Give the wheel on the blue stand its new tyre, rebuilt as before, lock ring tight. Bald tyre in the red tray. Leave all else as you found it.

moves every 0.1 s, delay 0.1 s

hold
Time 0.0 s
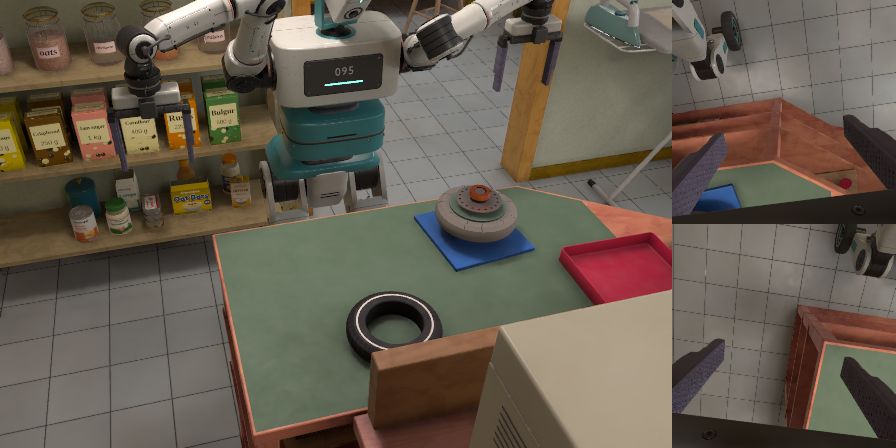C538 R412692543500600500596500527128e469615592 L627689634500600500596500527128e565641596

Le503505497
Le509512494
Le512517492
hold
hold
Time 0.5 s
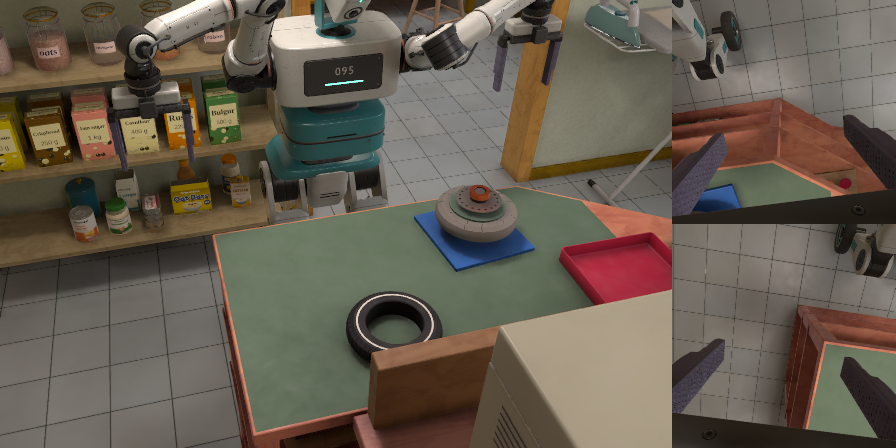C538 R412692543500600500596500527128e469615592 L627689634500600500596500527128e568646594

hold
B500500501
B500500507
B500500515
B500500523
B500500531
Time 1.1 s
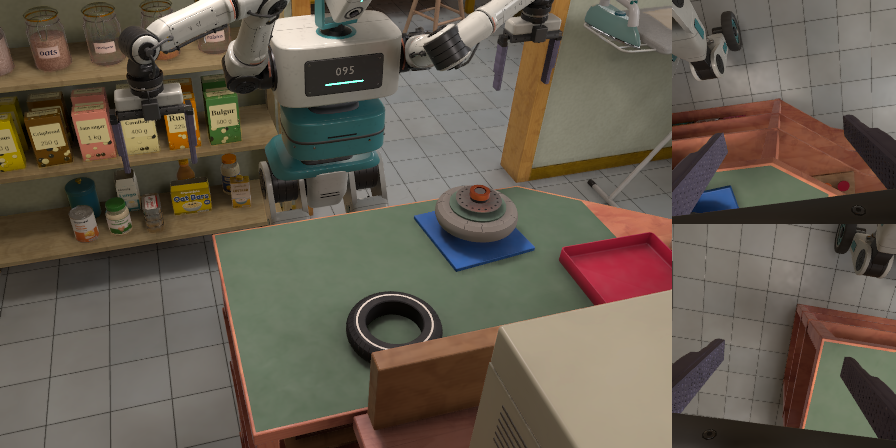C538 R415692541500600500596500529128e471615591 L627689637500600500596500529128e569646595

R501500500 L500500501 B500500538
B500500545
R501500500 B500500552
B500500558
B500500564
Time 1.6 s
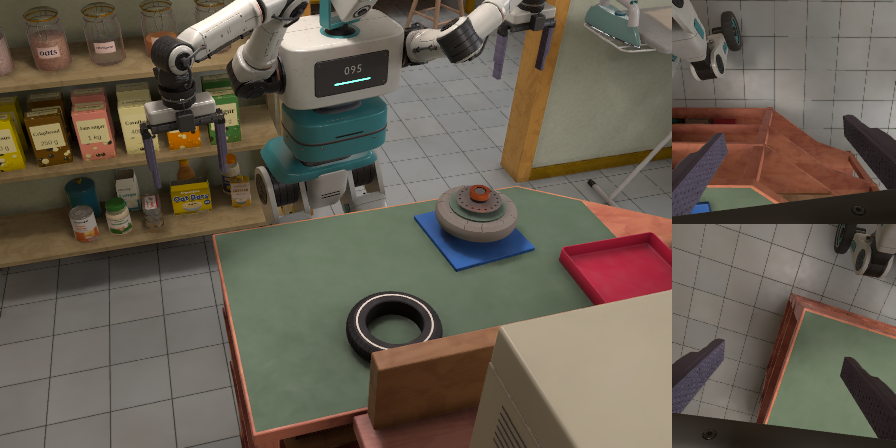C538 R438692528500600500589500546128e485615586 L629689660500600500589500545128e581646610

L500500501 B500500568
R501500499 B500500572
B500500576
B500500579
B500500580
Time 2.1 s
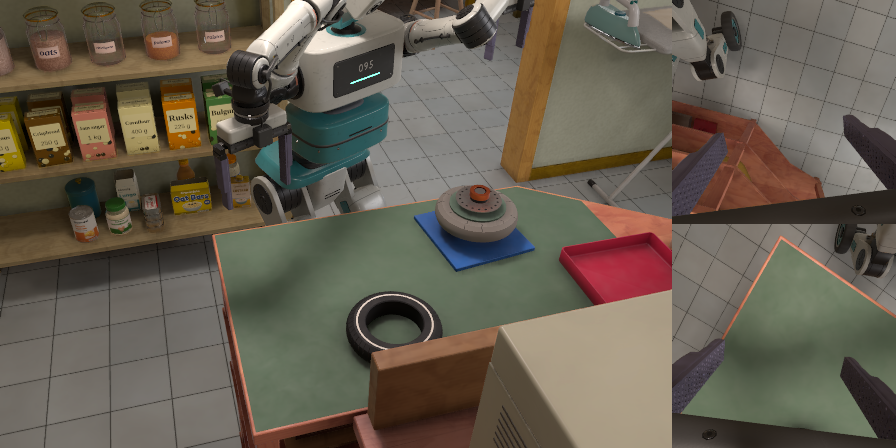C538 R472692516500600500575500566128e502616584 L625688691500600500575500566128e590646629

B500500581
B500500581
B500500581
B500500579
B500500577
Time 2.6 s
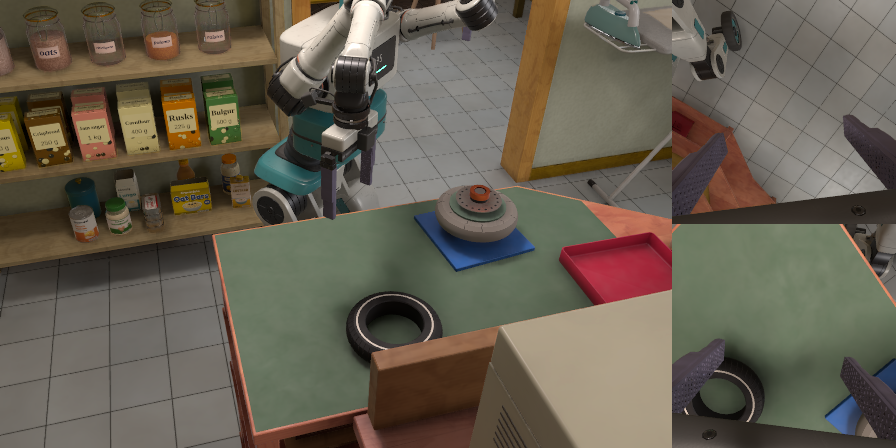C538 R523692514500600500548500588128e530616589 L608689731500600500549500587128e596646664

B500500574
B500500570
B500500565
R499500500 B500500559
B500500554
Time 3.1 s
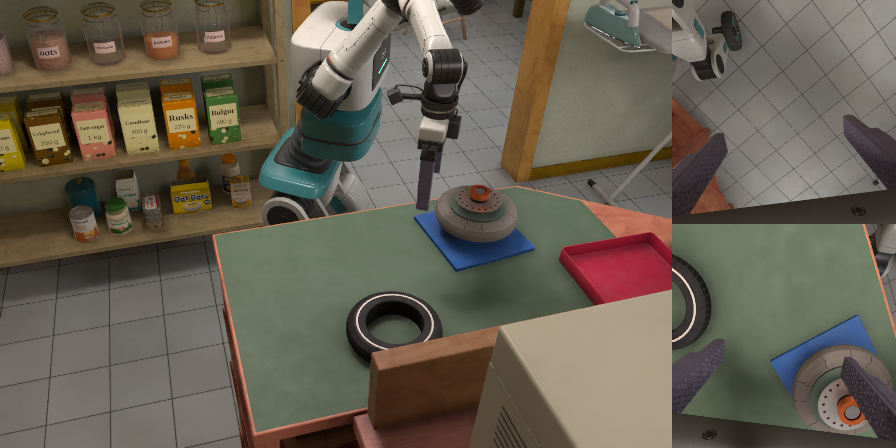C538 R558692524500600500525500597128e545616597 L587689754500600500526500597128e593646684

B500500548
L501500500 B500500541
B500500533
R499500499 B500500525
L500500499 B500500518
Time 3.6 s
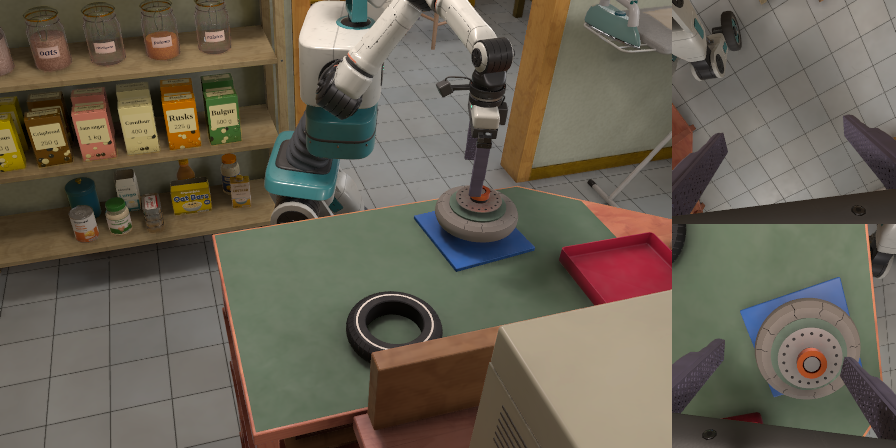C538 R581692536500600500508500600128e555616606 L570689768500600500508500600128e587646699

R499500499 L501500499 B500500510
B503500500
B512500485
B525499469
R501501499 B538498454
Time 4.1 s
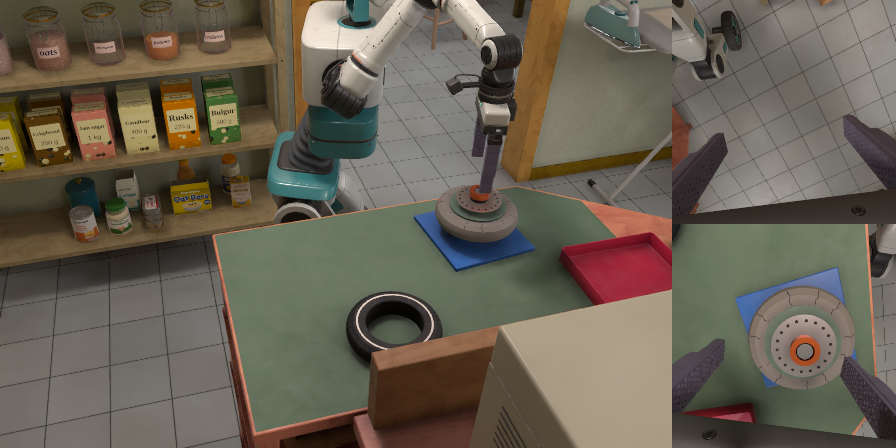C538 R584691537500600500506500600128e558615606 L570689769501600500507500600128e589646700

L503500498 B548498442
R500501499 B553497435
B554497434
B552497438
B545498445
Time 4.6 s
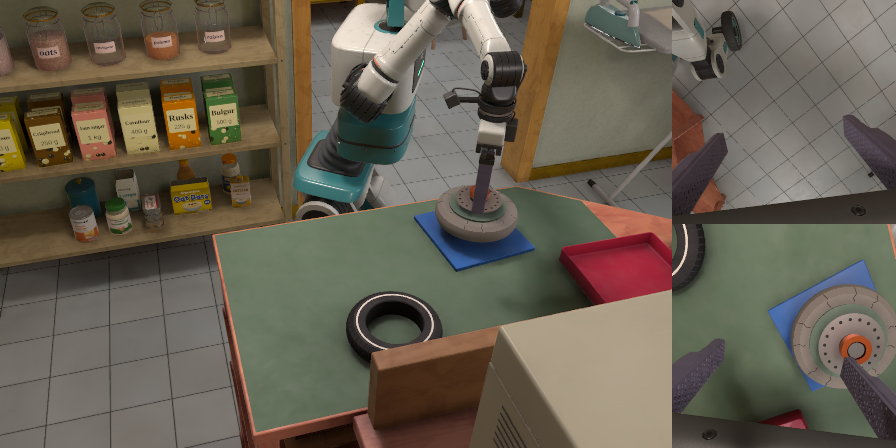C538 R580692515500600500530500595128e572615588 L623689744500600500531500595128e627646670

B535498457
R499499500 B522499473
L498500502 B509500488
R500499502 L498500503 B500500493
B498500487
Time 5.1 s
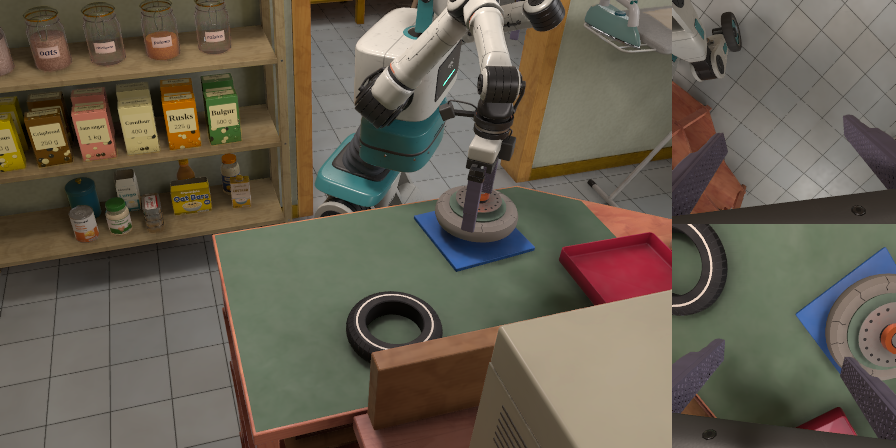C538 R577692505500600500541500591128e576615580 L646689728500600500542500591128e638646657

B499500475
L501500498 B500500463
R499500499 B501500454
B501500446
L500500499 B500500438
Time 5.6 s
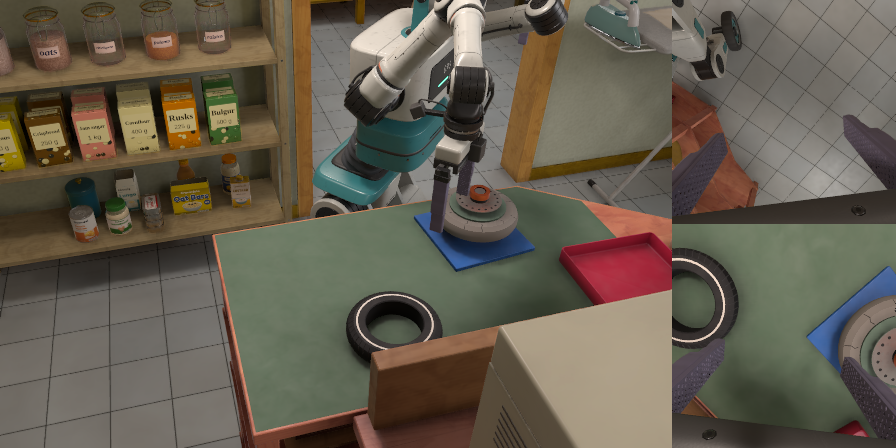C538 R557692503500600500553500585128e565615577 L654689715500600500553500585128e638646643

B500500432
R499500500 B500500428
B500500424
B500500422
L500499500 B500500423
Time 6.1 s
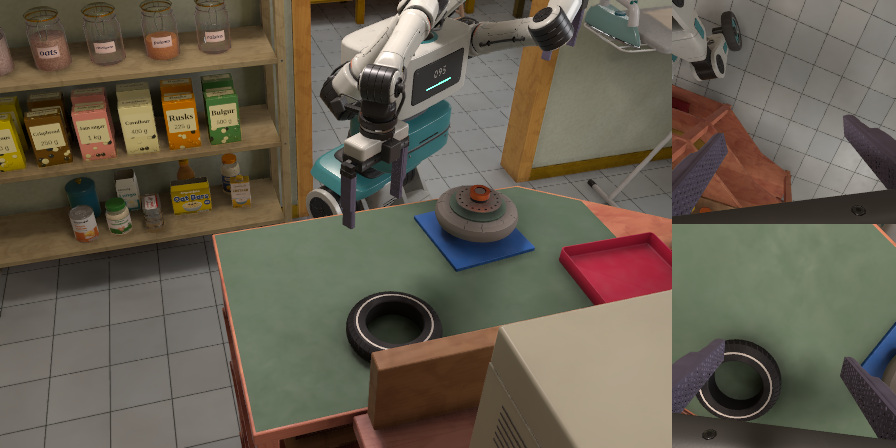C538 R517692505500600500574500568128e544615574 L668689682500600500574500567128e632646618

B500500424
B500500427
B500500431
B500500437
B500500444
